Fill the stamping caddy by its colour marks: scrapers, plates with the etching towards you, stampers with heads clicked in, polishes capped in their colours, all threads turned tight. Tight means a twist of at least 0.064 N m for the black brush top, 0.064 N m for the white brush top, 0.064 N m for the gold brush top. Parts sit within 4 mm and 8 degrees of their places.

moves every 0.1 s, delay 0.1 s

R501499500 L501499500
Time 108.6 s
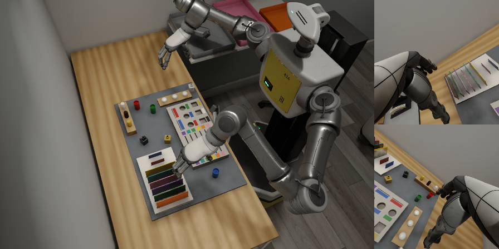C555 R488724489500600500409500459104t509490633i525612635m507613635r489613631e503709579 L503722365500600500591500541104t509510633i525388635m507387635r489387631e590718333

Ri499500500m500498500
Ri497500500m499479498r500489501
Ri494500500m498453484r499455493
Ri493500499m500442458r499437468
Rm501458454r500447443
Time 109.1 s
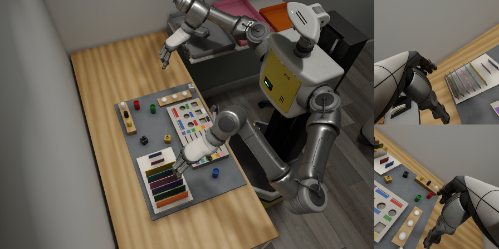C555 R488724489500600500409500459088t509490633i520612635m505576626r488582629e503709578 L503722365500600500591500541104t509510633i525388635m507387635r489387631e590718333

Rm502482467r501476449
Rr501495476
Rm500499493r501499493
Rm500500495r501500497
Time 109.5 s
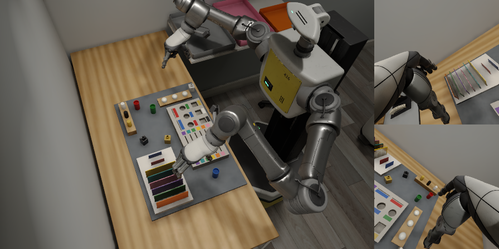C555 R488724489500600500409500459073t509490633i517612634m507547585r489543574e503709578 L503722365500600500591500541104t509510633i525388635m507387635r489387631e590718333

Rt500503501i499493502
R501498500t501507501i499490502
R501497500t502510501i500487501e502493501
R502497500t502510500i500489500
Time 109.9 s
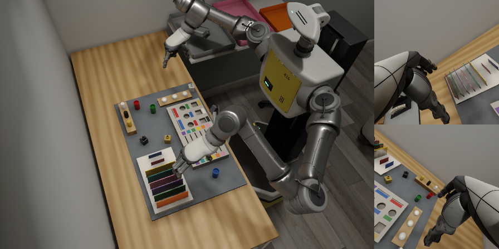C555 R488724489500600500409500459064t509495634i516604636m507547580r490543571e503709578 L503722365500600500591500541104t509510633i525388635m507387635r489387631e590718333

Rt501509500i500490500
Rt502509500i500491500
Rt502510500i500490500
Rt502509500i500490500
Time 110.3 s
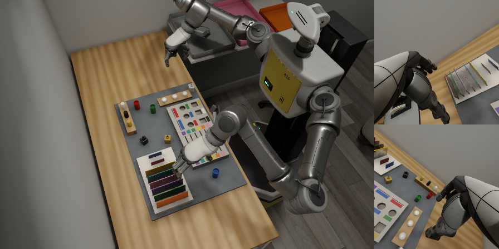C555 R488723489500600500409500459045t511507634i516591636m507547580r490543571e504707579 L503722365500600500591500541104t509510633i525388635m507387635r489387631e590718333

R501499501t502509500i500489500
Rt501509500i500489500
R501497500t501509500i500489500 L502498500
R501494500t501507500i500489500e499496499 L501494500e499495500
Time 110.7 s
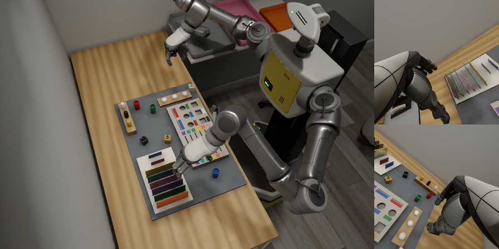C555 R488723490500600500409500459027t513518634i516577636m507547580r490543571e504707579 L503722365500600500591500541104t509510633i525388635m507387635r489387631e590718333

R501490500t501508500i500491500e499492499 L501489500e499491500
R501486500t501509500i500493500e499487499 L502485501e499487500
R502482500t502511500i501495500e499484499 L502482501e499484500
R502478500t501504500i501495499e499482498 L501478500e498480500
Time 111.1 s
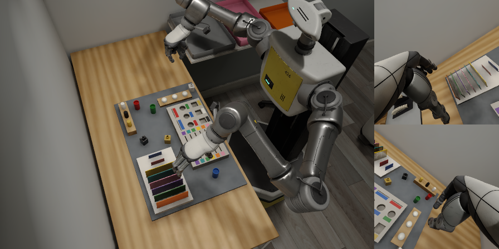C555 R488718489500600500409500459012t515528634i517567636m507547580r490543571e504704579 L503717365500600500591500541104t509510633i525388635m507387635r489387631e590714333

R501477500t501517495i503480493m500500498r500500498e498483497 L501478500e497482501
R501479500t500501500i499500500m500501500r499500500e498483498 L501479500e498483501
R501478500t500502501e499480499 L501478500e498480501
R501478500t500507498i501497498m500501500r499500500e499480499 L502478500e499480501
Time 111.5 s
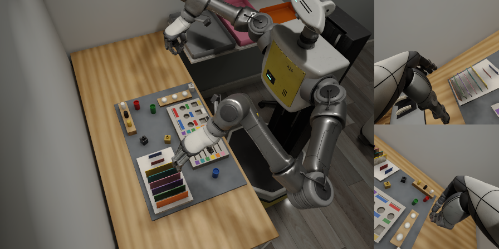C555 R488709489500600500409500459000t517538633i518558634m507547579r489543570e503695579 L503708365500600500591500541104t509510633i525388635m507387635r489387631e589706333

R501478501t503526490i505476489m500500496r500500497e499481499 L502479500e499481501
R501478500t500499501i500504501m500499500r501500501e499481499 L501479500e498479500
R502479500e499481499 L501479501e499481501
R502481500t499493502m500500502r500500502e499482499 L501480501e499482501
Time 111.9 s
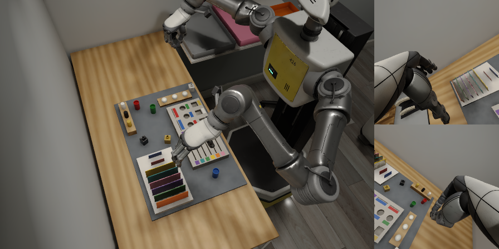C555 R488700489500600500409500459000t517542633i518557634m507547579r489543570e503686579 L503699365500600500591500541104t509510633i525388635m507387635r489387631e589696333

R501481500i499505501m500500501e499482499 L501481500e499482500
R501479500e499481499 L501479500e499481500
R501478500e499481499 L502479500e499481501
R501480501e499483499 L502481500e499483501
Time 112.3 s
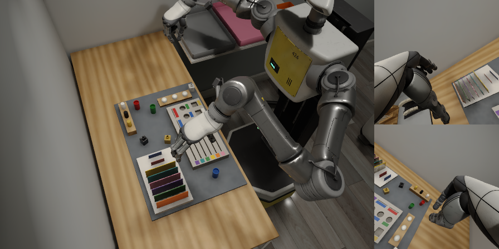C555 R488692489500600500409500459003t516536634i517565635m507547580r489543571e503678579 L503691365500600500591500541104t509510633i525388635m507387635r489387631e589688333

R502480501e499482499 L502479500e498482501
R502479500e499481499 L501479500e498480501
R501481500e499482499 L501481500e499482500
R501480500e499482499 L501480500e499481501
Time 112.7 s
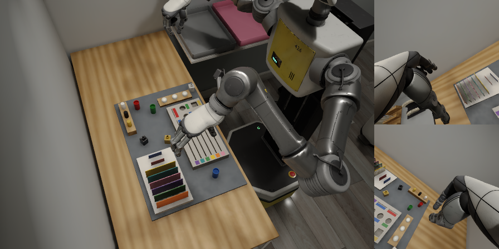C555 R488683490500600500409500459003t516536634i517565635m507547580r489543571e503669579 L503683365500600500591500541104t509510633i525388635m507387635r489387631e589680333

R501479500e499482498 L501479501e498481501
R502483500e499485498 L502483501e498484500
R502484500e498486498 L502483500e499485501
R501480500e499482499 L501480500e498482500
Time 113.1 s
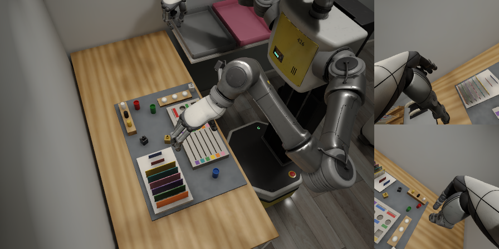C555 R488676489500600500409500459003t516536634i517565635m507547580r489543571e503662579 L503675365500600500591500541104t509510633i525388635m507387635r489387631e589672333

R501479500e499481499 L501480500e498481501
R502480501e499482499 L502480500e499482501
R502478500e499480499 L502478500e498480500
R501478500e499480498 L502478501e499480501
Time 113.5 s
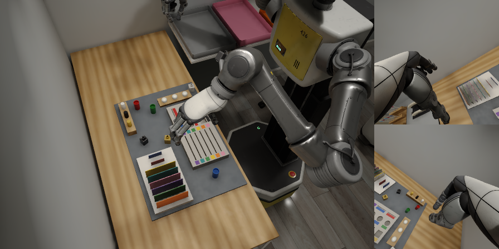C555 R488667490500600500409500459003t516536634i517565635m507547580r489543571e503654579 L503666365500600500591500541104t509510633i525388635m507387635r489387631e589664333

R501480500e499483498 L501480500e498481500
R501483500e499485499 L501483500e498484500
R501482500e499484499 L501482500e498484501
R502483500e499485499 L502483501e498485500
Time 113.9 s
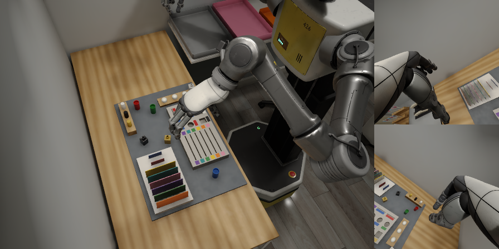C555 R488659489500600500409500459003t516536634i517565635m507547580r489543571e503645579 L503659365500600500591500541104t509510633i525388635m507387635r489387631e589655333

R502483501e498486498 L502483500e498485501
R502483501e499484499 L502483500e499484500
R502484500e499483500 L501484500e500484500
R502488500e499487500 L502488500e500488500
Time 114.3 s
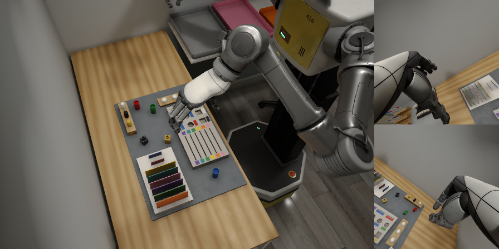C555 R488652490500600500409500459003t516536634i517565635m507547580r489543571e503638579 L503652365500600500591500541104t509510633i525388635m507387635r489387631e589648333

R501492500e499493499 L502492500e499493500
hold
hold
hold
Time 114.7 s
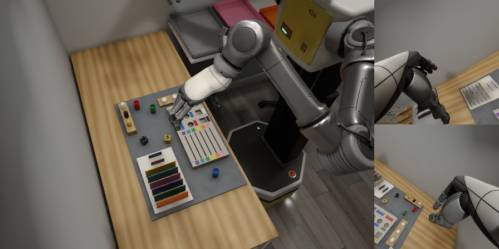C555 R488650489500600500409500459003t516536634i517565635m507547580r489543571e504634579 L503649365500600500591500541104t509510633i525388635m507387635r489387631e590645332

L501498501
hold
B500501500
B501508503
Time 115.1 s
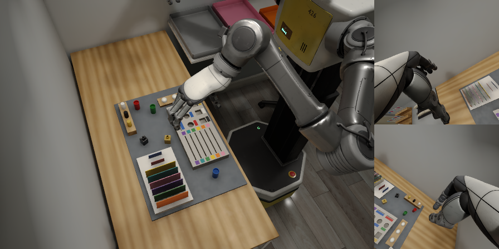C555 R488650489500600500409500459003t516536634i517565635m507547580r489543571e504634579 L503649365500600500591500541104t509510633i525388635m507387635r489387631e590645333

B502519509
B502533514
B503544519
B504554523
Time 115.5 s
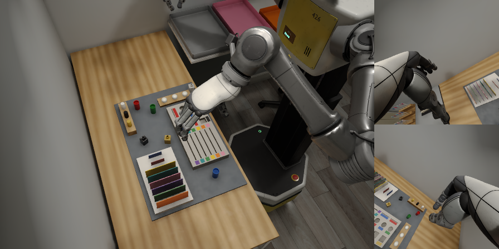C555 R490650478500600499410500456003t516536634i517565635m507547580r489543571e504634569 L509649354501600499590500544104t509510633i525388635m507387635r489387631e596645325

B504560527
B503564528
B504564528
B504562527
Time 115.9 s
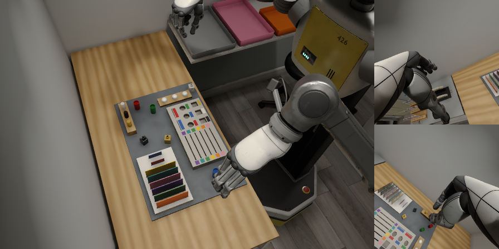C555 R501650440500600500414500449003t516536634i517565635m507547580r489543571e506634536 L530649318500600500586500551104t509510633i525388635m507387635r489387631e617645300

B503557525
B503549522
B503538517
B502526512
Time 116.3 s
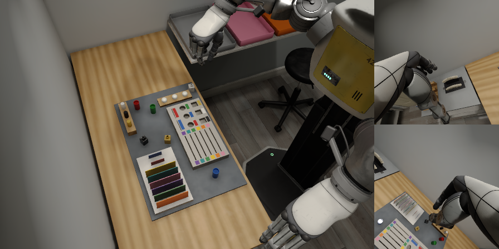C555 R514650410500600500418500443003t516536634i517565635m507547580r489543571e512634505 L550649290500600501583500556104t509510633i525388635m507387635r489387631e639645277

B501513506
hold
hold
hold
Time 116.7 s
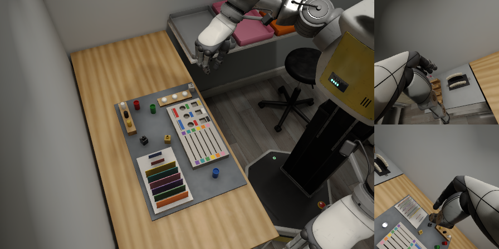C555 R516650404500600500418500442003t516536634i517565635m507547580r489543571e514634496 L554649285500600500582500558104t509510633i525388635m507387635r489387631e645644270

hold
hold
L504500497
hold
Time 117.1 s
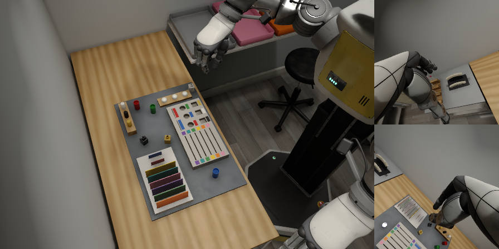C555 R515650404500600500419500442003t516536634i517565635m507547580r489543571e514634496 L554649285500600500582500558104t509510633i525388635m507387635r489387631e646645270

hold
hold
hold
hold
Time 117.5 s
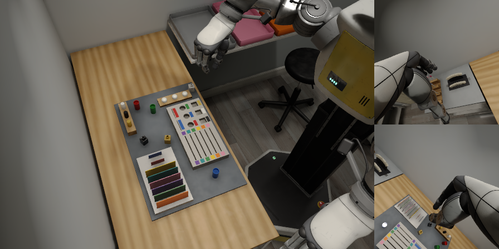C555 R515650405500600500419500442003t516536634i517565635m507547580r489543571e514634496 L554649286500600500582500558104t509510633i525388635m507387635r489387631e646645270

R504501498500500499500
R507505495498499495500
R510509491497497490500
R514513486495496486500e497514496
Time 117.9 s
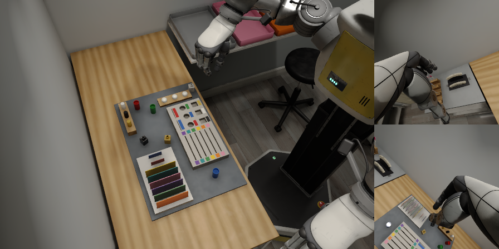C555 R517652403505600498419503441003t516536634i517565635m507547580r489543571e513635495 L554649285500600500582500558104t509510633i525388635m507387635r489387631e646645270

R519516482493496481500e497518496
R524517479491497475500e497524496
R527516476489498469500e497530496
R528513473486499464500e499537496
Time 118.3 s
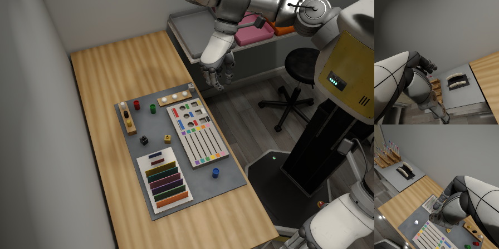C555 R527658394536593489426520436003t516536634i517565635m507547580r489543571e512642494 L554649285500600500582500558104t509510633i525388635m507387635r489387631e646645270

R525508471484502459500e501543496
R519501470484507453500e504545500
R507495470483512448500e508549501
R489493470483517443500e512555502
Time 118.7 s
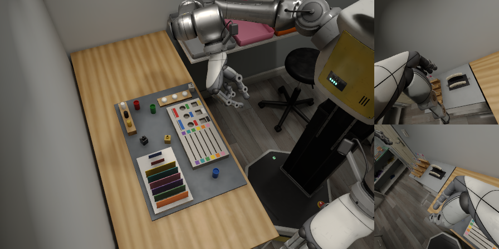C555 R537659380580550468444546432003t516536634i517565635m507547580r489543571e513658493 L554649285500600500582500558104t509510633i525388635m507387635r489387631e646645270

R466496472484523439500e517559504
R440508478487529435500e523562506
R413530487490535431500e530564509
R393564502493541428500e538564512
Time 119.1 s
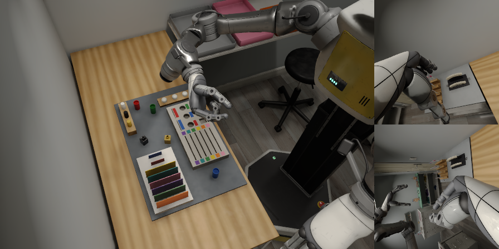C555 R518656369570466436473570433003t516536634i517565635m507547580r489543571e519681495 L554649285500600500582500558104t509510633i525388635m507387635r489387631e646645270

R383606522498546425500e546563515
R390644545502550425500e550558516
R413651558504549432500e546547512
R438619553505544445500
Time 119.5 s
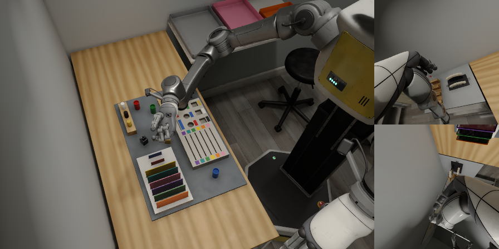C555 R467703381463443426511576436003t516536634i517565635m507547580r489543571e537706501 L554649285500600500582500558104t509510633i525388635m507387635r489387631e646645270

R454561532504538461500
R462508511503532473500e490501480
R468478501502528479500e479493475
R475468500501526481500
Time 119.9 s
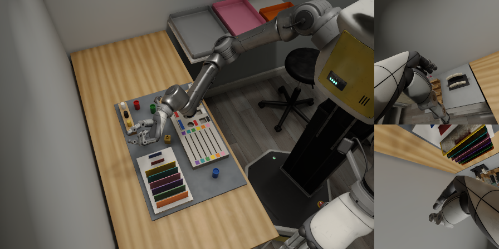C555 R445725394411479459516570431003t516536634i517565635m507547580r489543571e543714498 L554649285500600500582500558104t509510633i525388635m507387635r489387631e646645270

R483467503500525482500
R489470507500524481500
R492482513499524477500e480489471
R492506521497525468500e484492470
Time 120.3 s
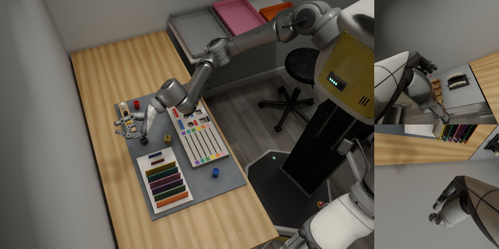C555 R437714398400505492509567426003t516536634i517565635m507547580r489543571e534709489 L554649285500600500582500558104t509510633i525388635m507387635r489387631e646645270

R496532525494523460500e489495473
R503545523492519457500t500501500e492497478
R511546516490514459500e494499481
R519540510489511462500e496499484
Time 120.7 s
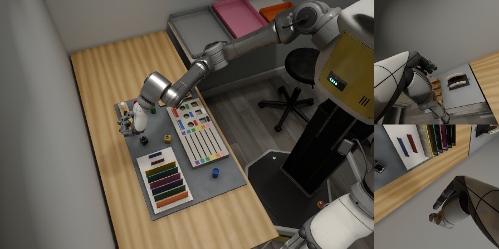C555 R437731408420558517520551416003t516537634i517565635m507547580r489543571e530707480 L554649285500600500582500558104t509510633i525388635m507387635r489387631e646645270

R525532503489509464500
R527523498489507467500
R528516495489505470500
R527510493490503474500
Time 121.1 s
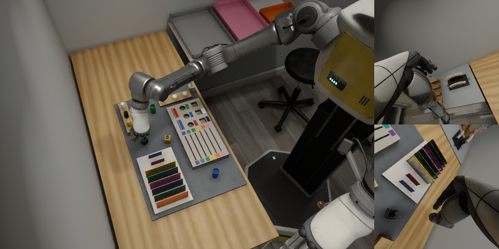C555 R449746408461591511528523407002t516537634i517565635m507547580r489543571e529707475 L554649285500600500582500558104t509510633i525388635m507387635r489387631e646645270

R524505492490502477500
R521501492491501481500
R518499493492500484500
R515498495494500487500
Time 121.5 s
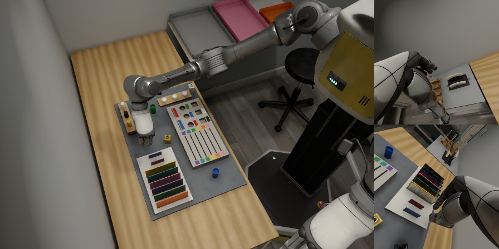C555 R460749404491600497530500405002t516537634i517565635m507547580r489543571e529708472 L554649285500600500582500558104t509510633i525388635m507387635r489387631e646645270

R511497497496500491500
R507498498497500495500
hold
R502499500
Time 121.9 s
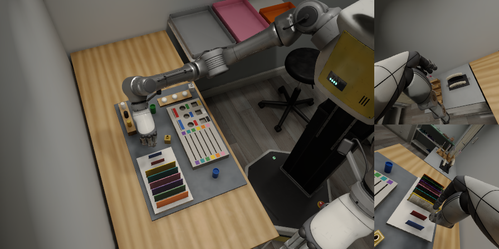C555 R464748402503600491529491405002t516537634i517565635m507547580r489543571e528708470 L554649285500600500582500558104t509510633i525388635m507387635r489387631e646645270

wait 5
R502498501
hold
R502498501
hold
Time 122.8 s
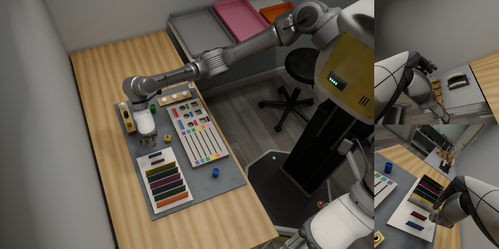C555 R464748402503600491529491405002t516537634i517565635m507547580r489543571e529708471 L554649285500600500582500558104t509510633i525388635m507387635r489387631e646645270

hold
R501504500
R501511501500499500500
R501522501
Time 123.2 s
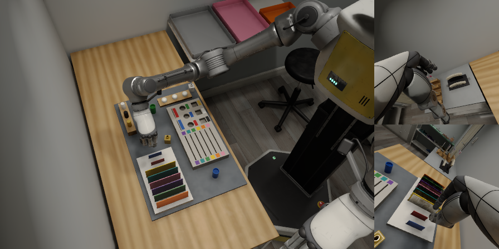C555 R464749402503600491529491405002t516537634i517565635m507547580r489543571e529708471 L554649285500600500582500558104t509510633i525388635m507387635r489387631e646645270

R501531501500499500500
R501537502
R500535502
R501526501
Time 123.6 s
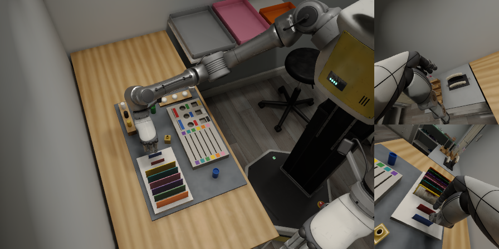C555 R464763403504600491531490405002t516537634i517565635m507547580r489543571e530710468 L554649285500600500582500558104t509510633i525388635m507387635r489387631e646645270

R501515501
R502506501
hold
R501499500500499500500
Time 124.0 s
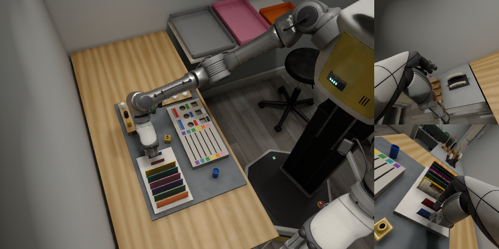C555 R464770403503600491531491405002t516537634i517565635m507547580r489543571e530711465 L554649285500600500582500558104t509510633i525388635m507387635r489387631e646645270

hold
hold
R501501500
R501504500
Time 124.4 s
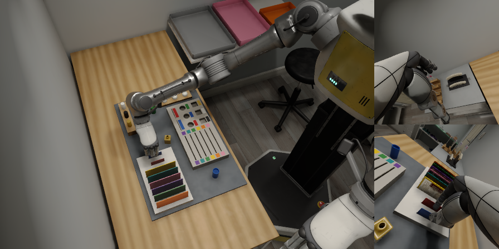C555 R464770403504600491531490406002t516537634i517565635m507547580r489543571e530710465 L554649285500600500582500558104t509510633i525388635m507387635r489387631e646645270

R501506500
R502507500
R502507500501500501500
R502505500
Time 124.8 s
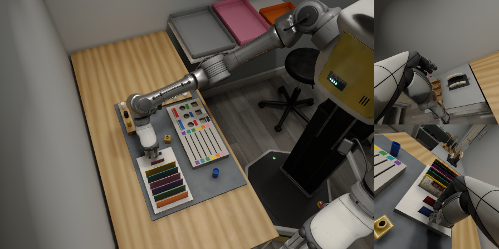C555 R464773403503600491531491406002t516537634i517565635m507547580r489543571e530710464 L554649285500600500582500558104t509510633i525388635m507387635r489387631e646645270

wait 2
R501499501
hold
Rt500501500i500499500
R501500501499500500500t501504500i500496500
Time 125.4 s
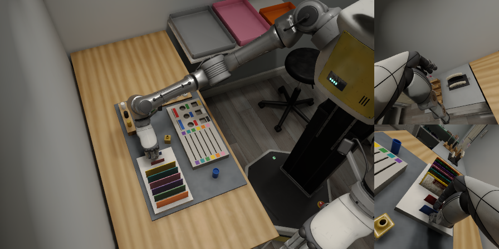C555 R464774403503600492531491405002t516537634i517565635m507547580r489543571e530710463 L554649285500600500582500558104t509510633i525388635m507387635r489387631e646645270

R501501501499500499500
R502500501t501504500i501495500
Rt501504500i501495500
Rt501504500
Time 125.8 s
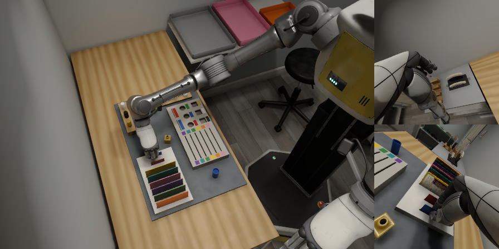C555 R464775403504600491531490406000t517542634i518560636m507547580r489543571e529710463 L554649285500600500582500558104t509510633i525388635m507387635r489387631e646645270

R501497501t500504500i500496500
R501491501t500502499i500496499
R502482501500501500500t500506498i501492497m500500497r500500498
R504469503500504500500t501510496i502488495r500500497
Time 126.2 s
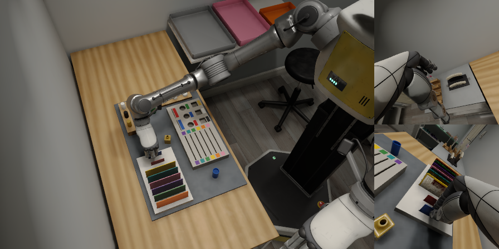C555 R464772403504600491531490405000t517543635i518557636m507547580r489543571e530710463 L554649285500600500582500558104t509510633i525388635m507387635r489387631e646645270

R506460507500508500500t501511496i502490496m500500496r500500497
R511464516500518500500t501512496i502490496m500500497r500500497
R517474525500528500500t501511496m500500497r500500497
R522486532499536500500t501511496i502489496m500500497r500500497
